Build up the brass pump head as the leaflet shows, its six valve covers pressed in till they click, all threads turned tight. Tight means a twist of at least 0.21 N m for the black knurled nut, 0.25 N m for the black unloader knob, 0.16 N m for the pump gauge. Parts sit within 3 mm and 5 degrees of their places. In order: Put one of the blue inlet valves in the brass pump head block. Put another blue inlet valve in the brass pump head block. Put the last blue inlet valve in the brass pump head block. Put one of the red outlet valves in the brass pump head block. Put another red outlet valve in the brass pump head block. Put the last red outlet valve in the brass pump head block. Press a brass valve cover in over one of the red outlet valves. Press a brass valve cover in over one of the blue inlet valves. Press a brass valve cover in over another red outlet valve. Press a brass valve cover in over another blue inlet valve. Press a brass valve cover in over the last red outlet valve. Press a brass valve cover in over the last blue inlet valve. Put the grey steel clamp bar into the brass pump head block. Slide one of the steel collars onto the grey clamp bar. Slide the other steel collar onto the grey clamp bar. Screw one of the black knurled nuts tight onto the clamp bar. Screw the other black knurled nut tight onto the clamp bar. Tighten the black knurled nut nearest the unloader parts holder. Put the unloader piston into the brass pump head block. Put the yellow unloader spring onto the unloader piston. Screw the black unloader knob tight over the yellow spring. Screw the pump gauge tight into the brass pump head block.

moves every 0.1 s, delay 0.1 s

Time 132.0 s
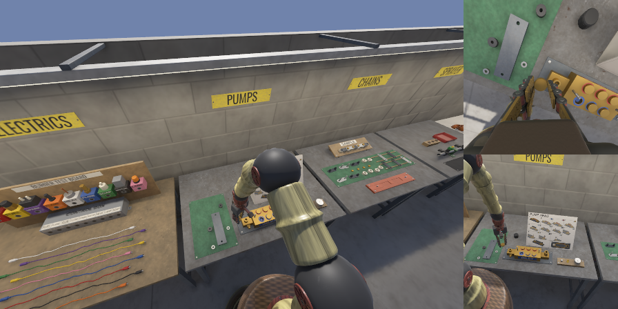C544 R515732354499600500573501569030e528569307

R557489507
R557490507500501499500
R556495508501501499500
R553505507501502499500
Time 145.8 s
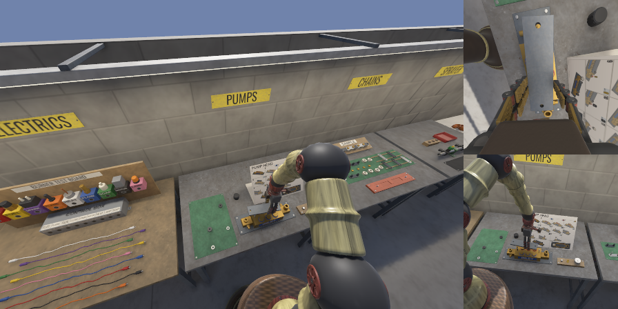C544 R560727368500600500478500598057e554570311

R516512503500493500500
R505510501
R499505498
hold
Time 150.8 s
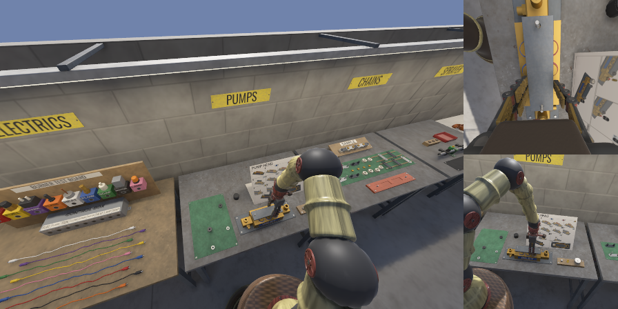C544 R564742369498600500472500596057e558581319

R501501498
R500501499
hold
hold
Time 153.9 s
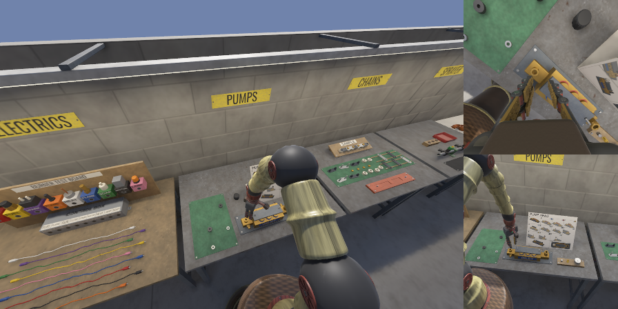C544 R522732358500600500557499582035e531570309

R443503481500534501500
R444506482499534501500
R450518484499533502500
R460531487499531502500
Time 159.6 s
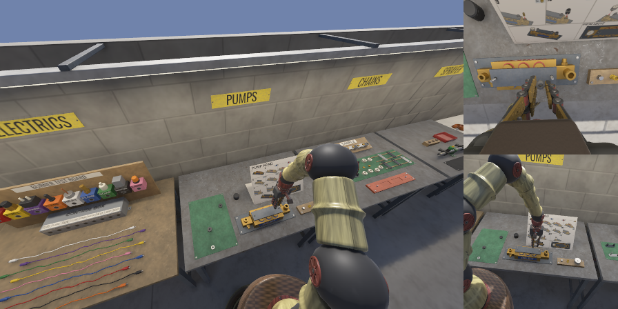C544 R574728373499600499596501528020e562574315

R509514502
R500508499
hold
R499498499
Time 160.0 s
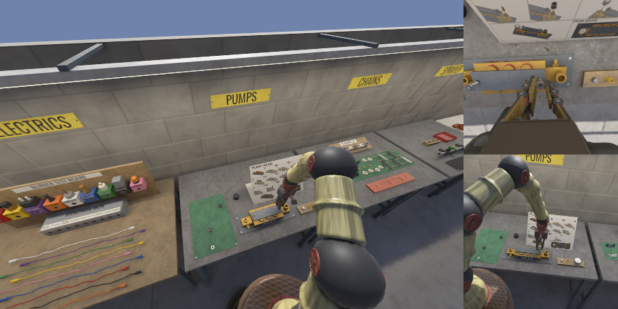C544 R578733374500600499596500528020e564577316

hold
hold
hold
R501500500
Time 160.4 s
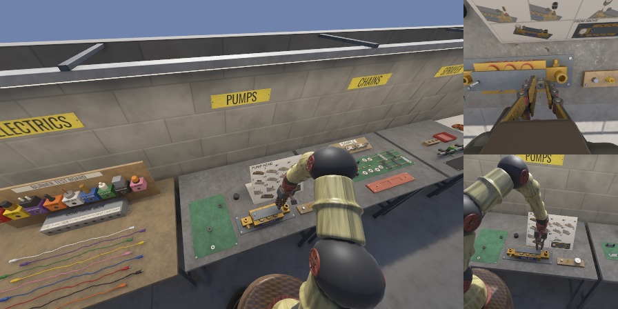C544 R578733374500600500596500528020e564577316

R501502500
R500504499
R500504498
R500504498
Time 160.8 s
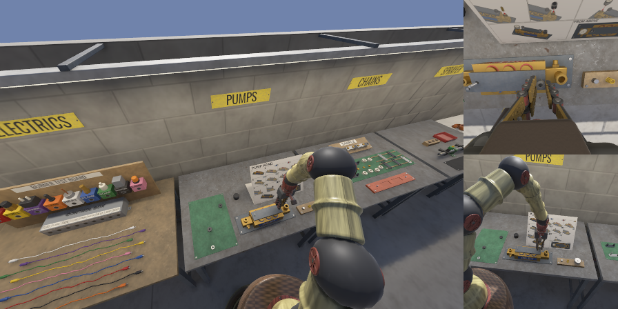C544 R578735374500600499596500528020e564579317

R500504499
R500504499
R500504499
R500504499
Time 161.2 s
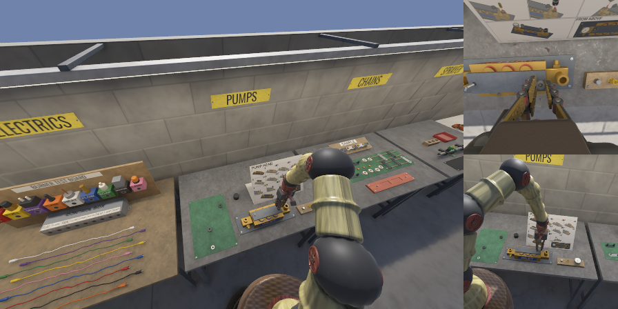C544 R578737374500600499596500528020e564580318

R500504499
R500504499
R500504499
R500504499
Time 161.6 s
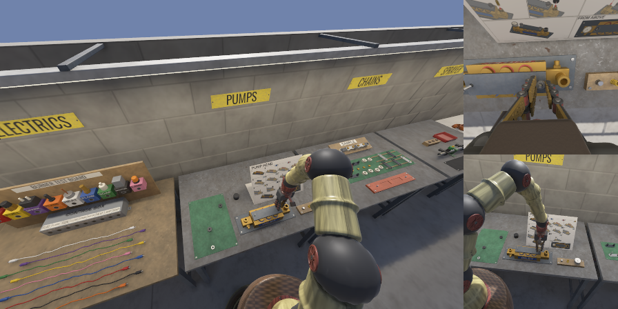C544 R578740374500600499596500528020e565582319

R500503499
hold
hold
hold
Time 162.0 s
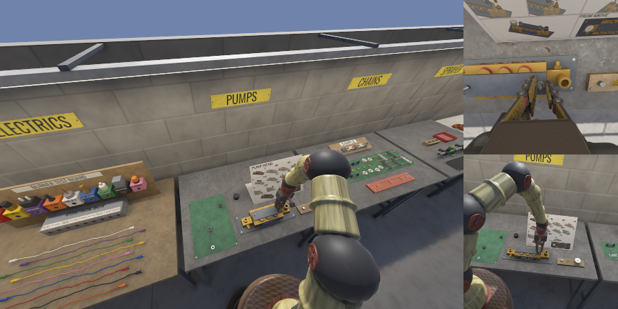C544 R578741374500600499596500528020e565583320

R500499499500500500510
R500499499500500500509
hold
hold
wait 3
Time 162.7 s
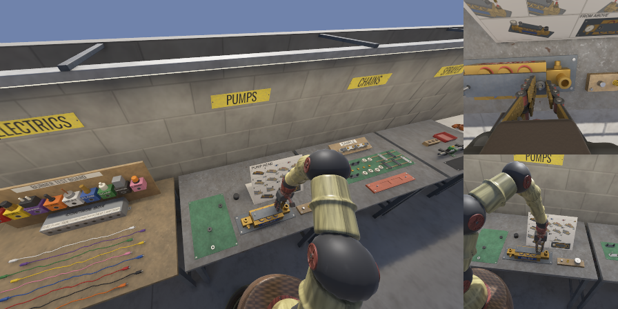C544 R578741374500600499596500528029e565583320

hold
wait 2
R500490498
R499481498500500500505
R492469495
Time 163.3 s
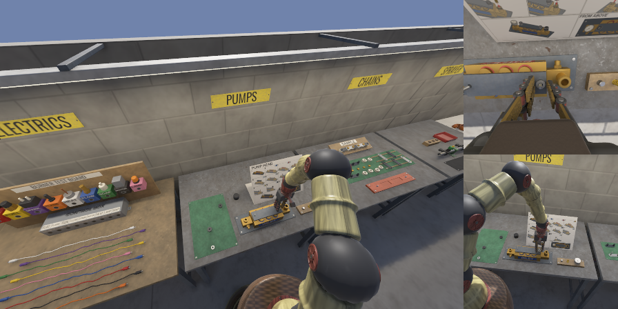C544 R578738374500600500596500528029e564580318

R482466489
R467473483
R456488478
R450501475
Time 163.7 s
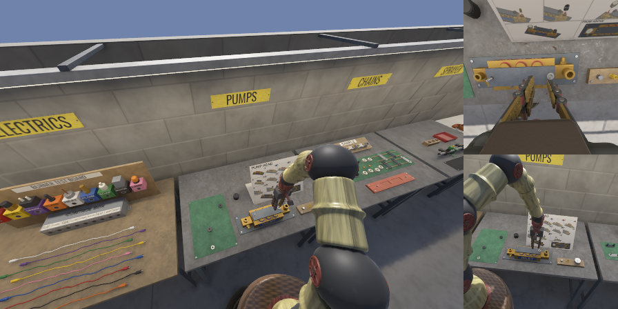C544 R566728369500600500596500528034e557571312

R450506475
R451507475
R451506474500500501500
R451506473
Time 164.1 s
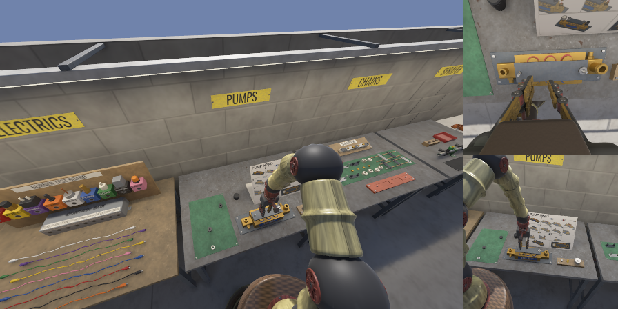C544 R546731359501600500596499528034e546569309

R451506473
R452507474
R452507475
R451507475
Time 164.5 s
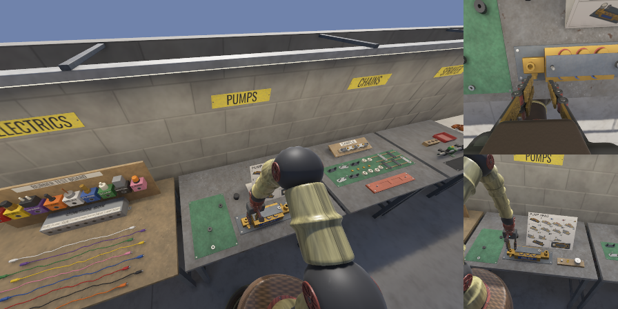C544 R526734349501600500596499528034e533569307

R451507474
R451507474
R451506474
R451506474
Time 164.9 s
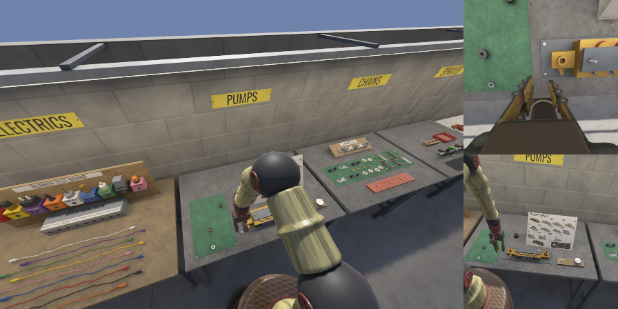C544 R506737339501600500596499528034e520571303

R451507474
R451507474
R451507475
R452509475
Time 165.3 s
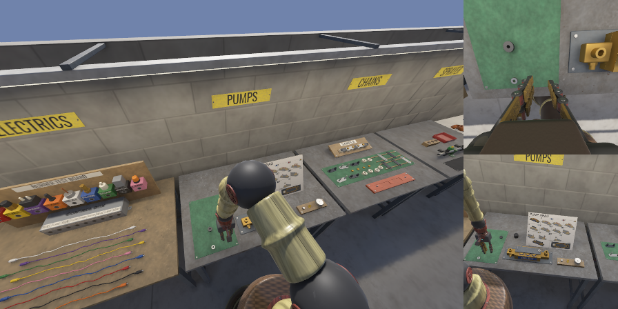C544 R486741329501600500596499528034e506573299

R454514476
R466522481
R479528489
R492526495
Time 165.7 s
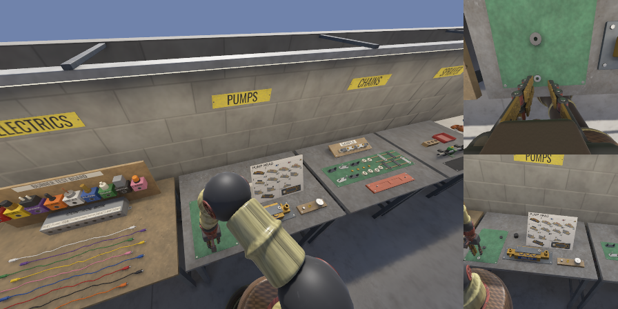C543 R473749323501600500596499528034e495581297

R498518499
R501507499
hold
hold
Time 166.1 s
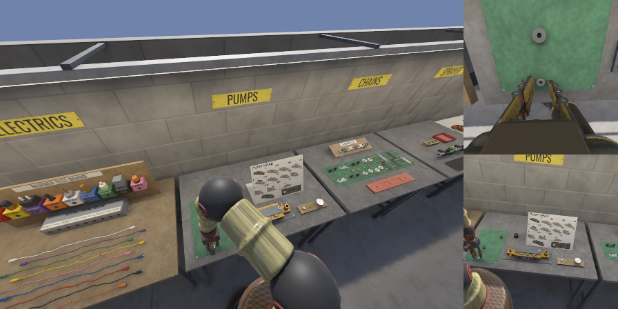C544 R472754322500600500596500528034e493585298

hold
hold
R501506500
R501512500
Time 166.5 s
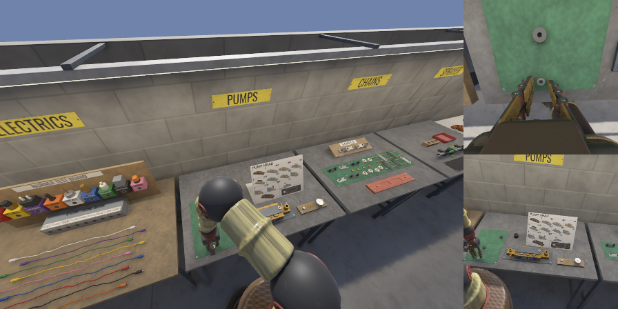C544 R471755322500600500596500528034e492586299

R502513499
R501508499
R501503498
hold
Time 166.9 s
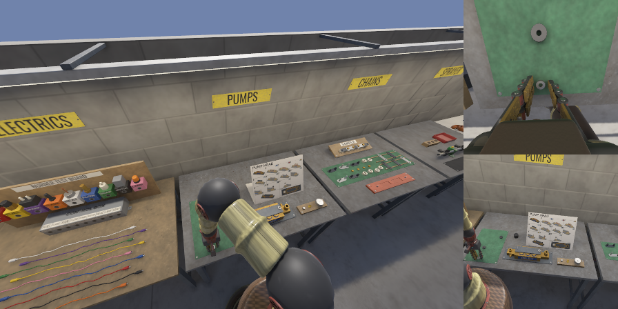C544 R472759322500600499596500528034e491589300

hold
R501498499501500500482
hold
hold
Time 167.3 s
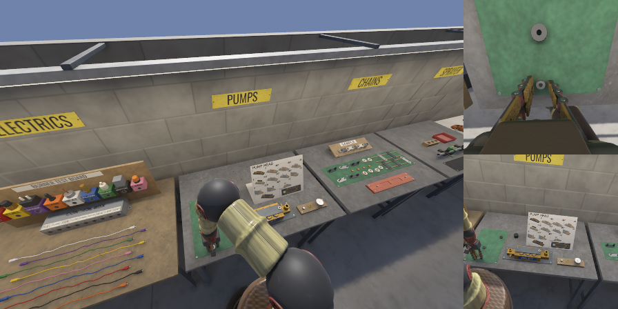C544 R472759322500600500596500528034e491589300

hold
hold
hold
hold
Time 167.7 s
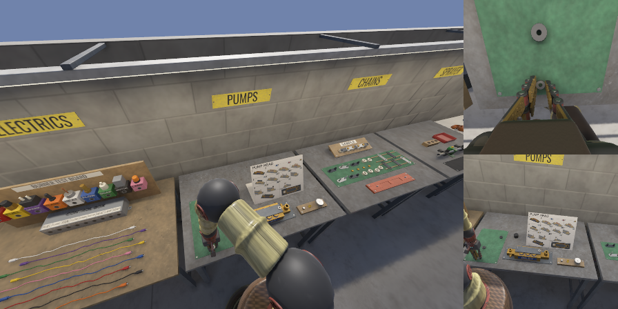C544 R472759322500600500596500528020e491589300

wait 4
R507495503
R515491509
R528484517
R539479523
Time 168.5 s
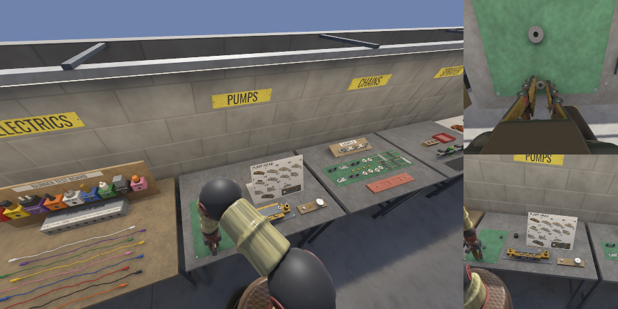C544 R476758325500600500596500528020e496587303

R545475527
R547475527
R547474528
R547474528500500499500
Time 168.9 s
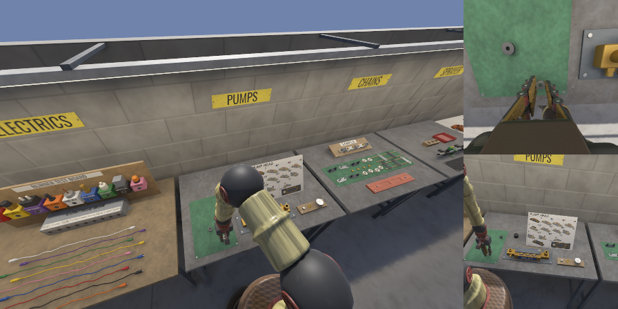C544 R493748335499600500596501528020e511579306

R547474528
R547475528
R548475527
R548474528
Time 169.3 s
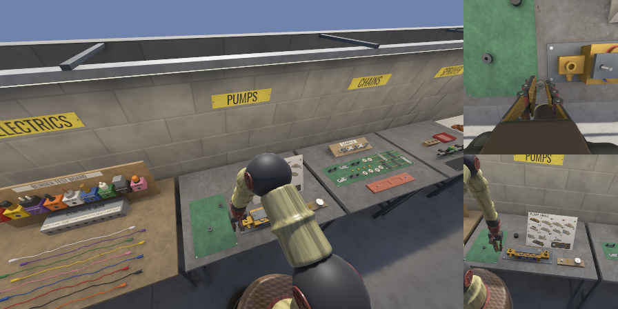C544 R511739346499600500596501528020e526572308

R547474528
R546476528
R541486525
R534498519
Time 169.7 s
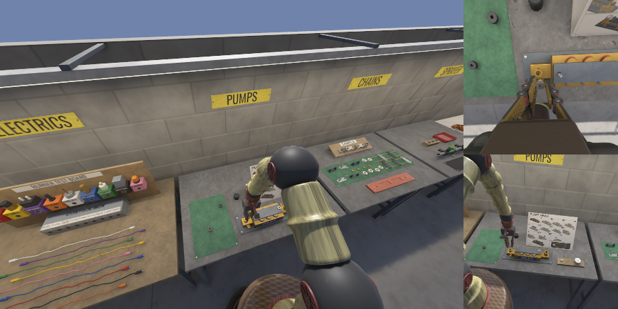C544 R529729358499600500596501528020e538568308

R520508511
R508510504500500499500
R501507499
hold
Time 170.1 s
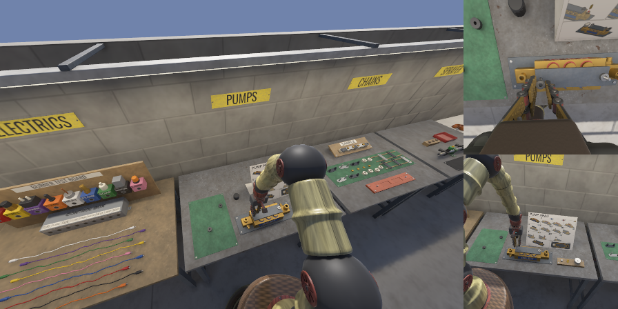C544 R536733362500600499596500528020e540572311

hold
hold
hold
hold
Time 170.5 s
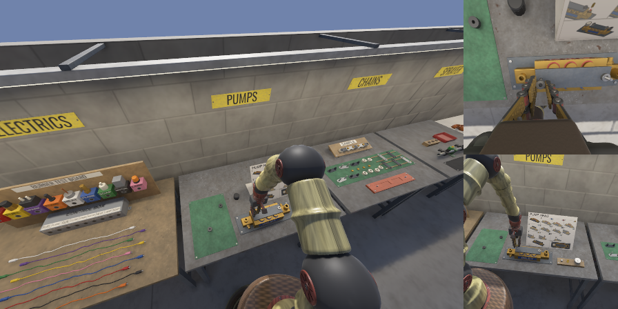C544 R536733362500600500596500528020e540572312

hold
R501500499
R502501498
R502503498
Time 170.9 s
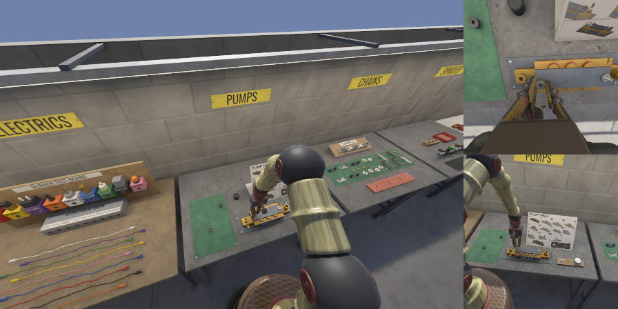C544 R536733362500600500596500528020e540572312

R502504499
R501504499
R501504499
R501504499
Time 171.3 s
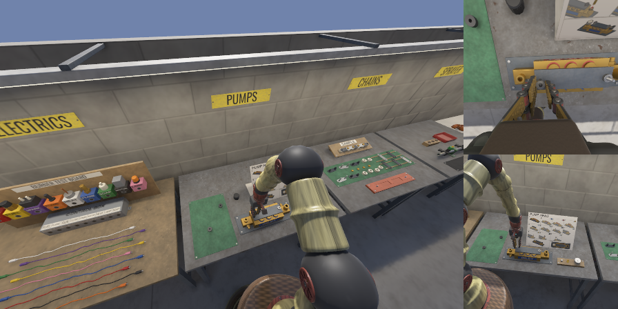C544 R536735362500600500596500528020e540573313

R501504499
R501504499
R501504499
R501505498
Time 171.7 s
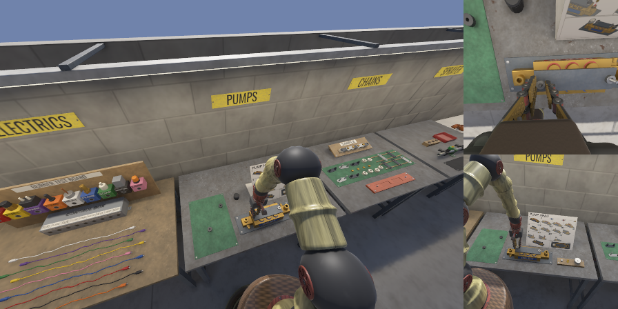C544 R536738362500600500596500528020e540575314

R501504498
R501504499
R501503499
R501502499
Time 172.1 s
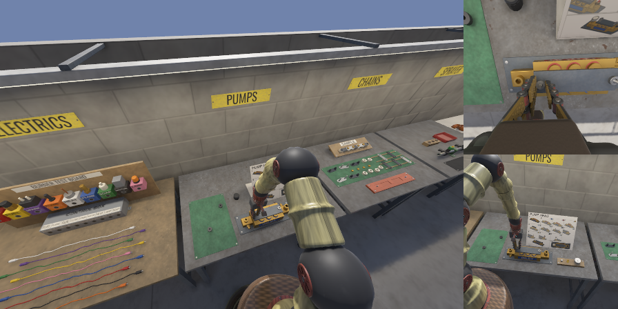C544 R536740362500600500596500528020e540577316

hold
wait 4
R501498498
hold
hold
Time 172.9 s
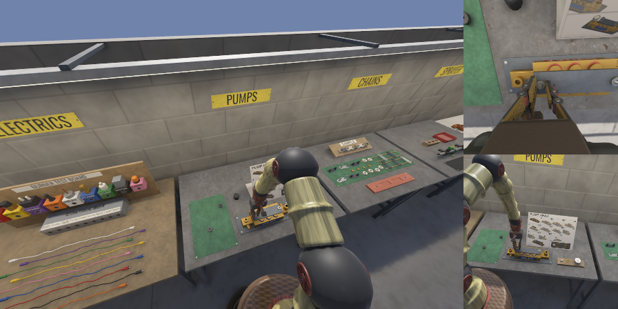C544 R536741361500600500596500528020e540577316

hold
R501498499500500500510
hold
hold
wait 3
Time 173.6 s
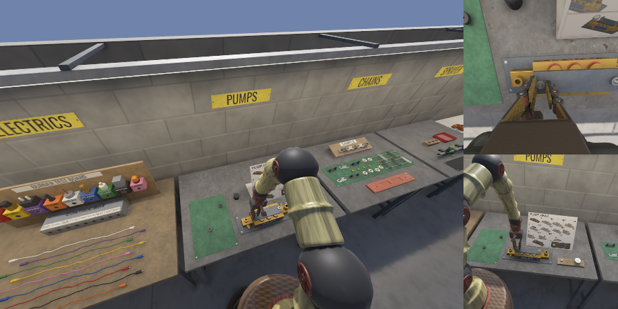C544 R537741361500600500596500528026e540577316

hold
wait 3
R501491499
R499482499500499500512
R491471503500495500500
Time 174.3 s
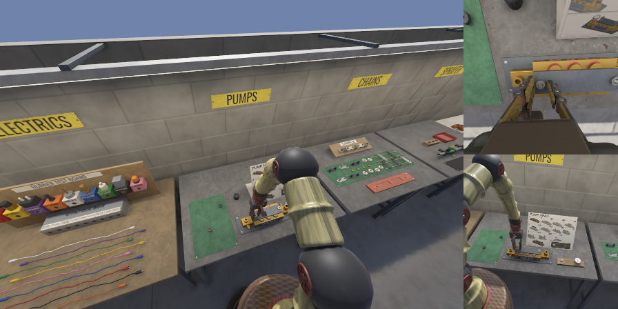C544 R537739361500600500596500528030e540575314

R481468507500491500500
R467479515500486500500
R457496519500482500500
R453510521500480500500
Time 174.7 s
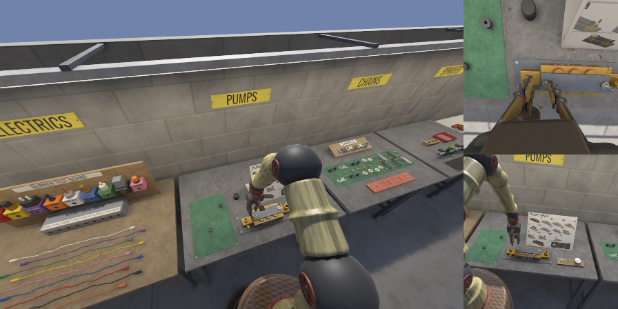C544 R526730367500600500591500542035e533572313

R453513522500480501500
R454514519500480501500
R454514519501480501500
R454514519501480501500
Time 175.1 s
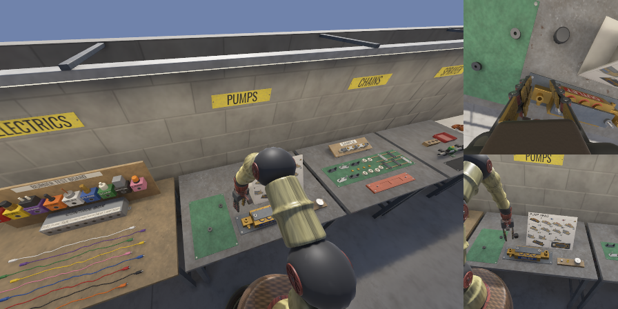C544 R508736374501600499575500566042e522581318

R454514520501481501500
R454515520501481501500
R455516519501481501500
R463520515500483501500
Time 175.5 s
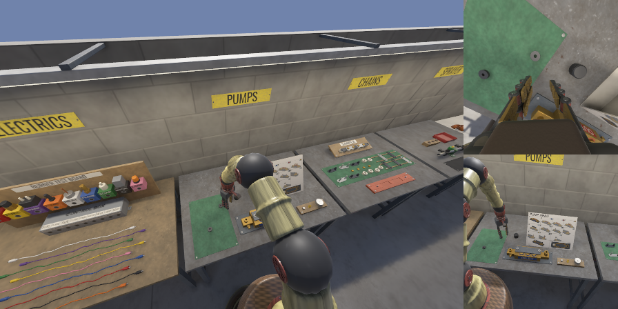C544 R489742383501600500555500584042e512592323

R474523511501486501500
R488521505501492501500
R497515501
R501506499
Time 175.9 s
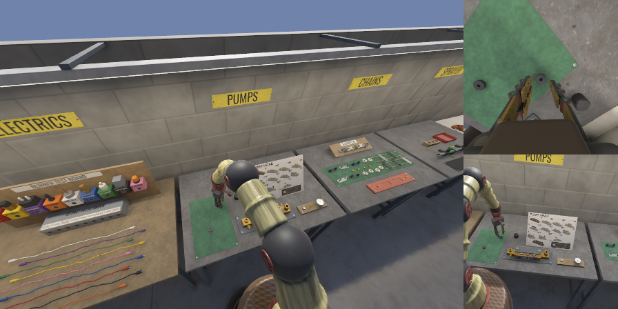C544 R480751387501600500540500592042e507601326

hold
hold
R501498499500500500500
hold
